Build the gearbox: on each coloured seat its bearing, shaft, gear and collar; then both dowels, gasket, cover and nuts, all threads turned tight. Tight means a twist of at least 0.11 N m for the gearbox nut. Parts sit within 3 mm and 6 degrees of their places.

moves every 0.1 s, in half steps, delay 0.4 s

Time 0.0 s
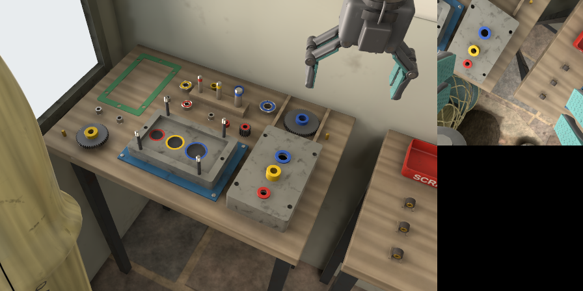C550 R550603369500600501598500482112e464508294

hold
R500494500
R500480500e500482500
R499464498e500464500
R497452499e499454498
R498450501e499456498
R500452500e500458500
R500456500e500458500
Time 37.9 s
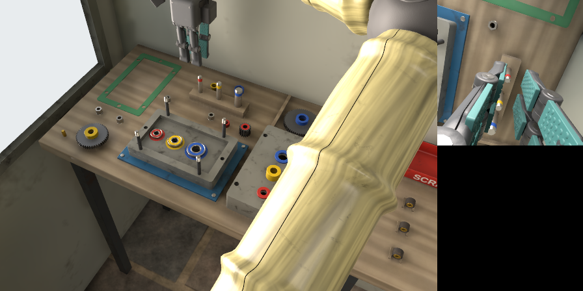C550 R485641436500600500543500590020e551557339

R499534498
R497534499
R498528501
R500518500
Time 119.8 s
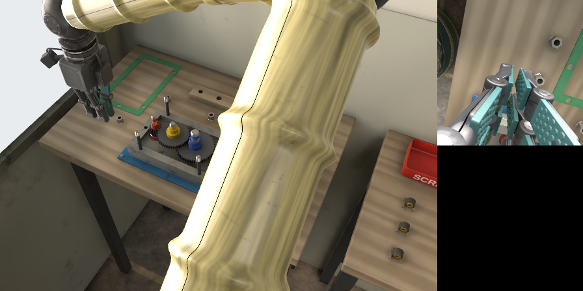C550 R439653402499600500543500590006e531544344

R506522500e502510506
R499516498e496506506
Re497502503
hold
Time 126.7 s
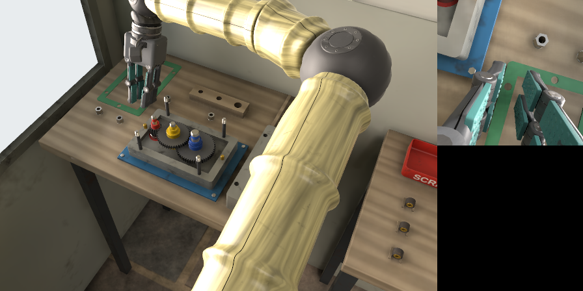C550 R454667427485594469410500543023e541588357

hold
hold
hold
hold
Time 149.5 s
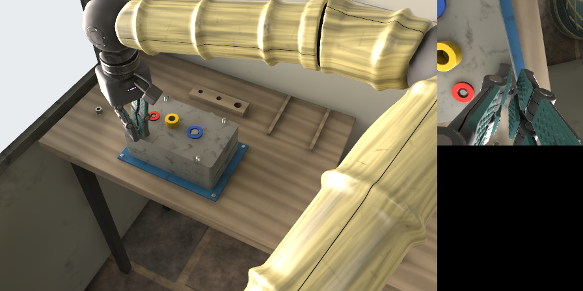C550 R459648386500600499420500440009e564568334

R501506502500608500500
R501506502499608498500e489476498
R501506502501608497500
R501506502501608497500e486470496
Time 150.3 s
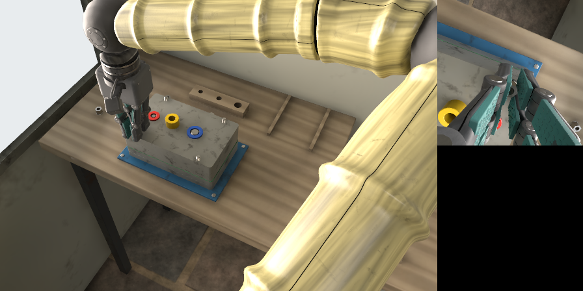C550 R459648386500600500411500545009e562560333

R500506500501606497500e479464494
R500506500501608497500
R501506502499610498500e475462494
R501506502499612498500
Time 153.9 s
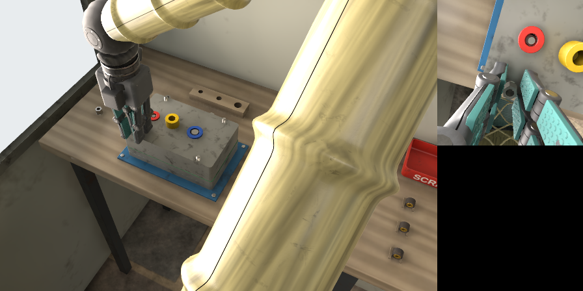C550 R459649386500600500595500469018e537525325

R500500500498388501500
R500502500501390502500e532548512
R498500501501392502500
R498500501500394500500e525542511
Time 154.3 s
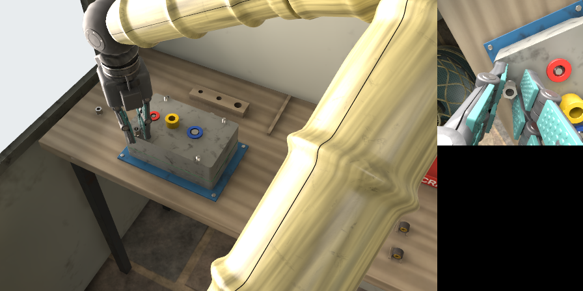C550 R459648386500600500587500550018e548536328

R497500499500394500500
R500500500498394501500e522540507
R500500500498392501500
R500502500500394500500e519536506
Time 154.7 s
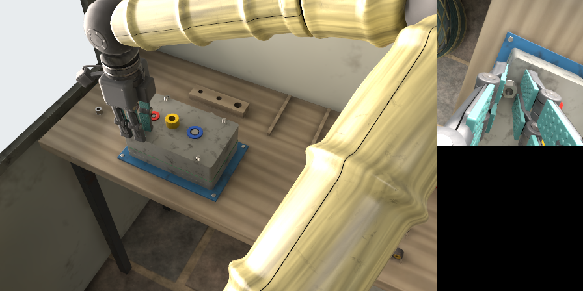C550 R459648386500600500513500599018e556548331

R497500499500394500500
R499500498500394500500e515534506
R498500501501394502500
R500500500498394501500e515534506
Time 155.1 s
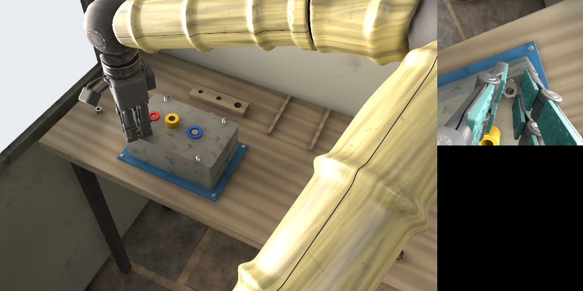C550 R459649386500600500447500585018e559554332

R500500500498394501500
R500500500500394500500e509532508
R500500500500416500482
R500500500500458500500
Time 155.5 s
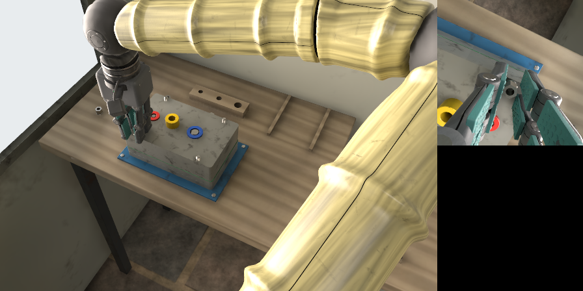C550 R459649386500600500402500522018e562561333

hold
hold
R500500500500524500500
R500500500500566500500e493486498
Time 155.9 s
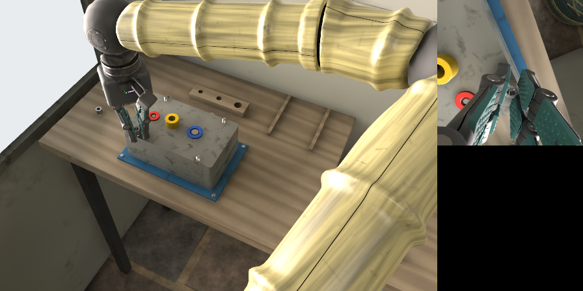C550 R459649386500600500410500457010e564567334

R500500500500596500500
R500500500500604500500e490472495
R500500500501606497500e488472496
R500500500501606497500
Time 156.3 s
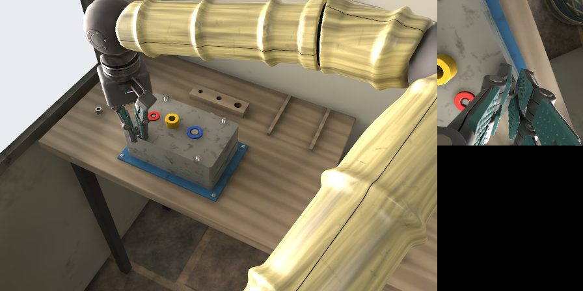C550 R459649386500600500403500476009e564566334

R500500500500606500500e485468494
R500500500500604500500e485468494
R500500500501604497500e484468495
R498500501501604497500
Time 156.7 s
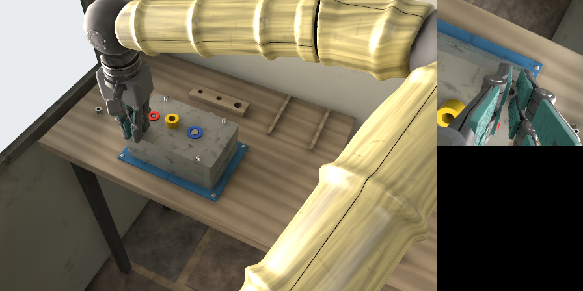C550 R459649386500600500409500542009e562562333

R498500501499606498500e481464494
R500500500500606500500
R500500500500606500500e478462493
R500500500501608497500e475460494
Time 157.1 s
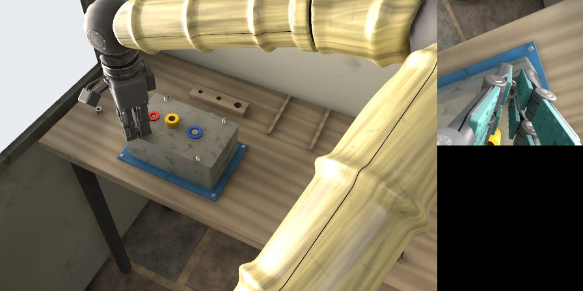C550 R459649386500600500465500594009e559555332

R500500500501610497500
R501500502499610498500e467454490
R501500502499610498500e465456491
R501500502499610498500
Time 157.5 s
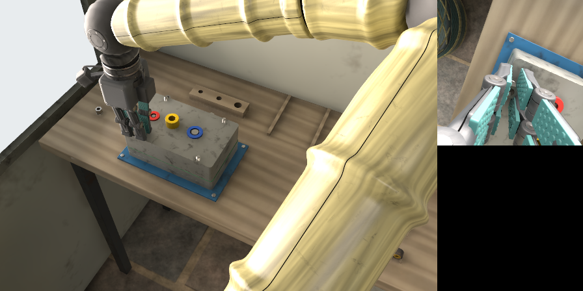C550 R459649386499600500542500591009e555547330

R500500500501610497500e456448488
R500500500501612497500
R500500500499616498500e444444485
R500500500499618498500e437444483
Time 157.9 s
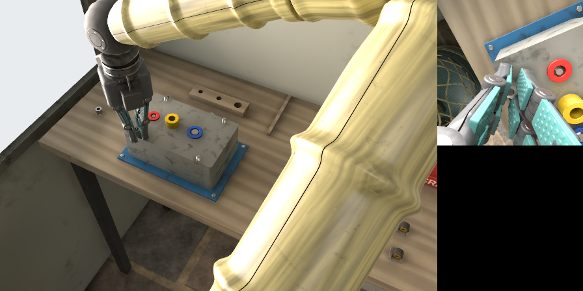C550 R459649386499600500598501522009e547535327

R500500500499602498500e442450484
R500500500499556498500
R500500500499518498500
hold
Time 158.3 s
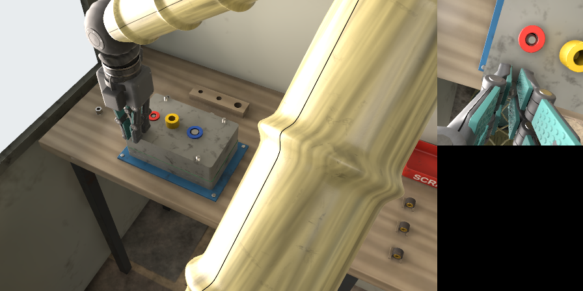C550 R458649386499600500586501450009e539526325

hold
R500500500499498498510
R500498500499498498509
hold
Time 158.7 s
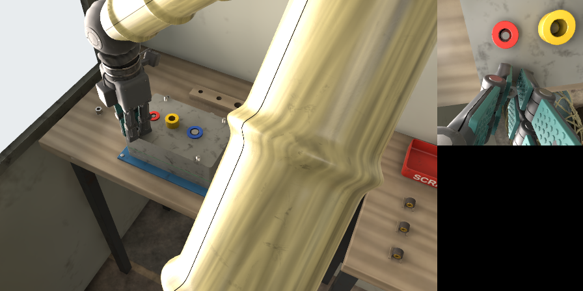C550 R458649386499600500563500422009e531519323

hold
R500500500500482500500
R500500500500440500500e537532511
R500502500500404500500
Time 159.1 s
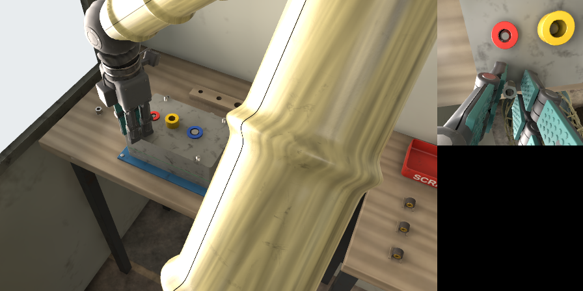C550 R459649386500600499563500422018e531519323

R501502502501390502500e561558517
R498500501501388502500
R500500500498388501500e550556517
R499500498498388501500e544556517
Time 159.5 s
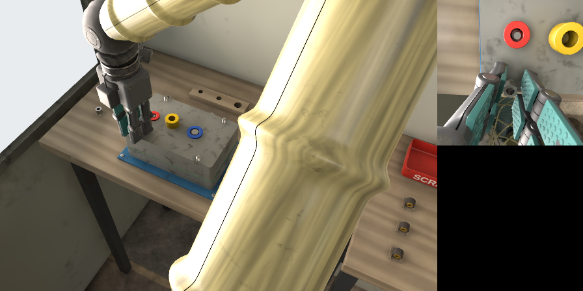C550 R458648386500600500583500444018e534522324

R498500501500388500500e541552514
R498500501500388500500
R500500500500390500500e529546511
R500500500498392501500
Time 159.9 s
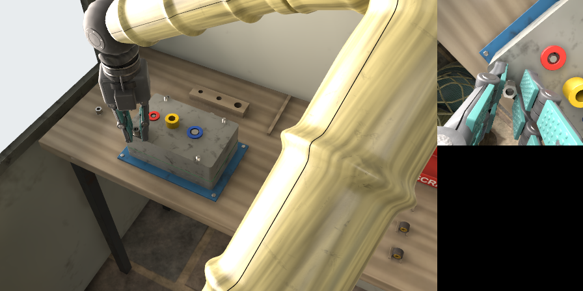C550 R459648386500600500597500524018e546534327

R500500500499394503500e526542508
R497500499501394502500e524542509
R499502498500392500500
R500500500500392500500e517536507
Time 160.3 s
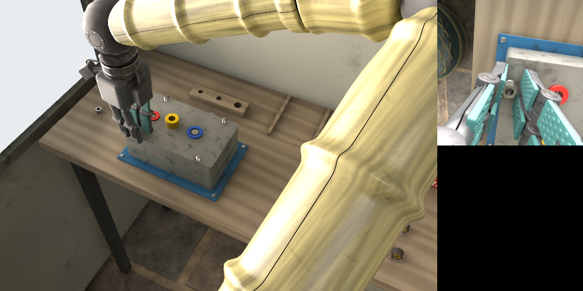C550 R459649386500600500548500588018e553544330

R498498501500394500500
R500500500498394501500e517536507
R500500500500392500500
R498502501501392502500e515534506
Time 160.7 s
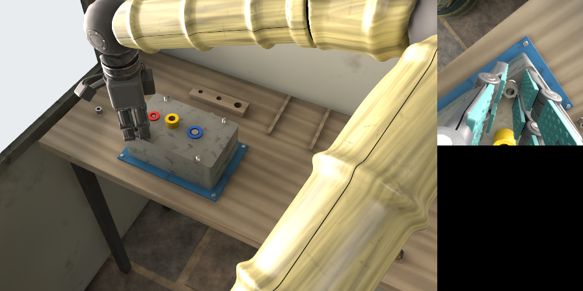C550 R459649386500600500471500596018e558552331

R497500499498394501500e511536509
R500500500498396501482
R500500500500424500500
R499500498500466500500
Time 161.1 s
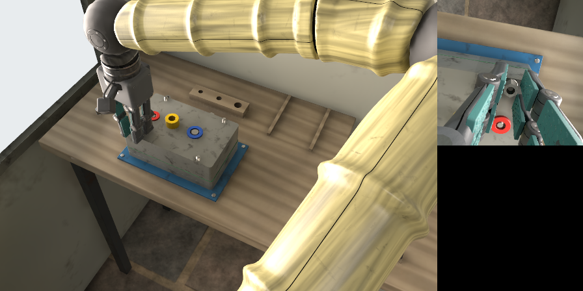C550 R459649386500600500407500537018e562561333

Re503508501
R500500500500502500500
R500500500500532500500
R500500500502574499500e492480496
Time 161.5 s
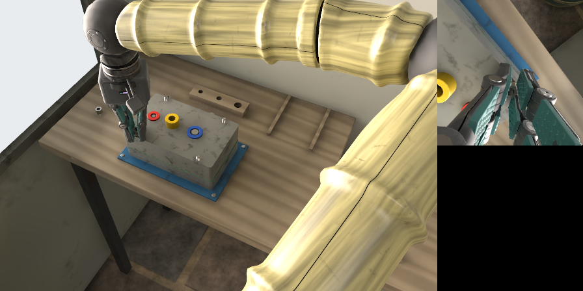C550 R459649386500600500401500484009e563565334

R500500500502598499500
R500500500500606500500e486472496
R500500500499606498500
R500500500499604498500e485468494
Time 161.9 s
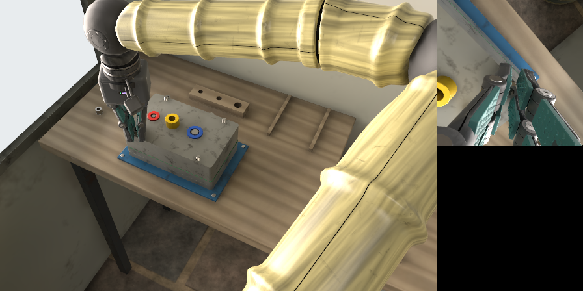C550 R459649386500600500400500509009e563564334

R500500500499604498500e485470494
R500500500501604497500e484468495
R500500500501604497500
R501500502499606498500e479462494
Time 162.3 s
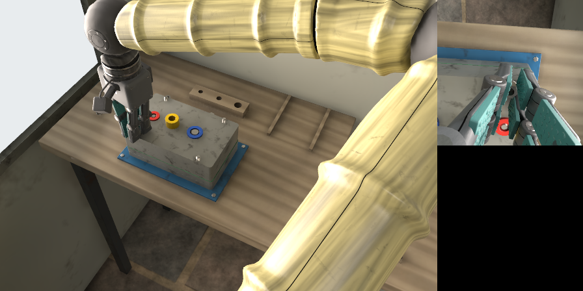C550 R459649386499600500429500570009e561559333

R501498502499608498500e478462493
R500498500499610498500e474460492
R500498500501610497500
R500498500501610497500e470454491
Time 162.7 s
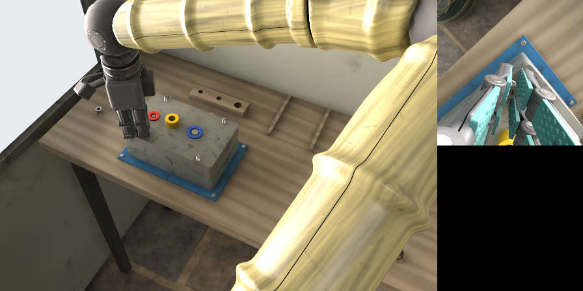C550 R459649386499600500509500600009e557550331

R500498500499608498500
R501498502499610498500e463452489
R500498500499612498500
R500498500499614498500e453448486
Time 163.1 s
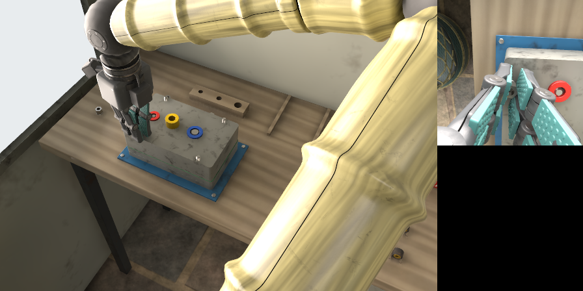C550 R459649386499600500572500570009e553543329

R500498500501614497500e449446486
R500498500501614497500
R500498500499618498500e433440483
R500498500499620498500e428442482
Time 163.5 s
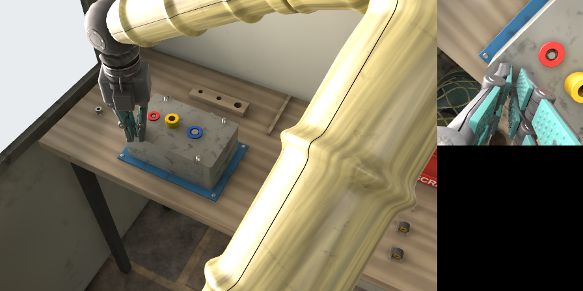C550 R459649386499600500600501494009e546533327

R500498500499620496500e420442481
R500498500499618496500
R500498500501584497500e433458485
R500498500501536497500
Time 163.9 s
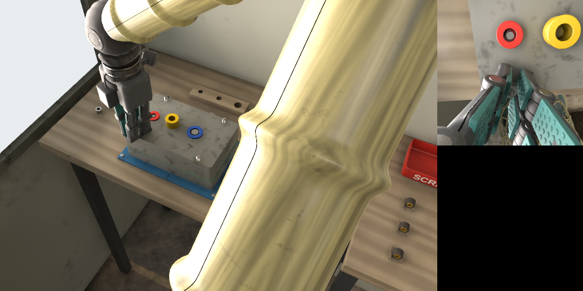C550 R459649386499600500551500414009e530519322

R500498500499508498500
hold
R500498500499500498510
R500498500500498500509
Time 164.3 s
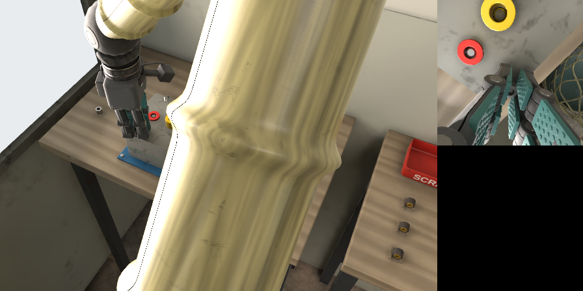C550 R458649386499600500494500400009e519511320

hold
hold
hold
R500500500499466498500
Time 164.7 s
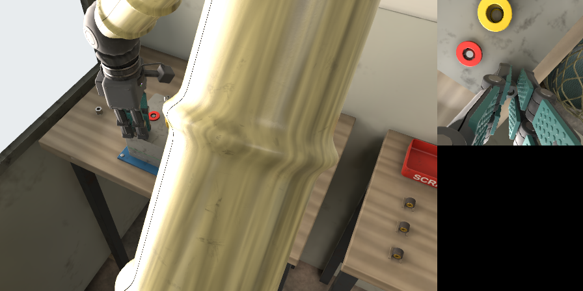C550 R459649386500600500493500400016e517510320

R500500500500418500500e558538514
R500500500501390502500e582556518
R502500499499384503500e581560521
R498500501498384501500e571560522
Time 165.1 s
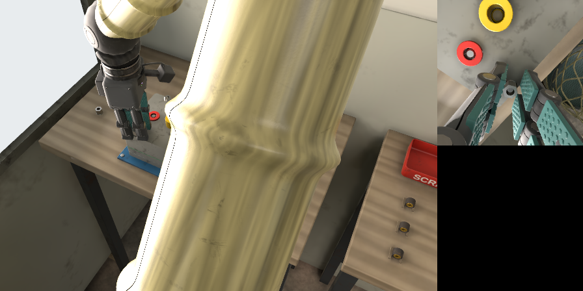C550 R458649386500600500496500400018e518510320

R496500501500382500500e564560520
R500502500500384500500
R502500499500388500500e551554514
R498500501500388500500
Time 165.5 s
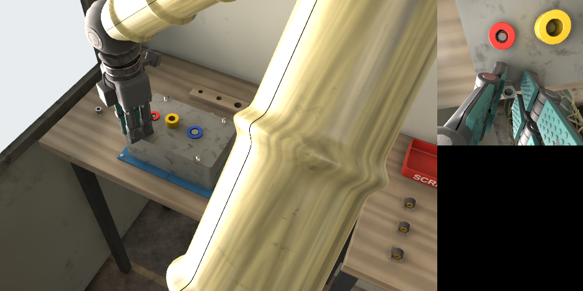C550 R459648386500600500569500427018e532520323

R498500501498388501500e543554515
R498500501498390501500
R500500500499392503500e533546510
R499500498501394502500e530546509
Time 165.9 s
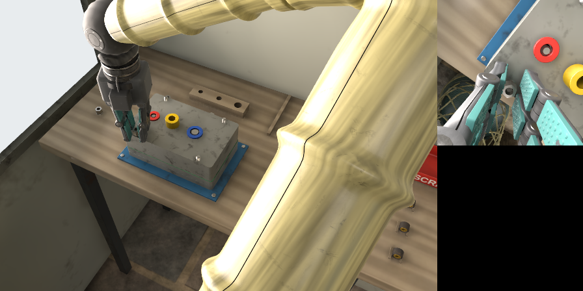C550 R459649386500600500600500504018e544532327

R499500498500394500500
R500500500500394500500e522540509
R498500501500394500500
R500502500498394501500e520540510
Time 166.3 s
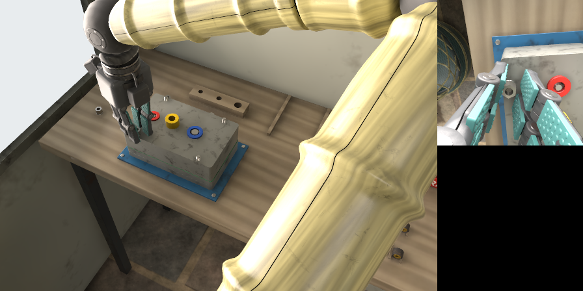C550 R459648386500600500565500576018e552542329

R498500501498394501500
R498500501500394500500e519536506
R499500498500392500500
R499500498500392500500e516534505
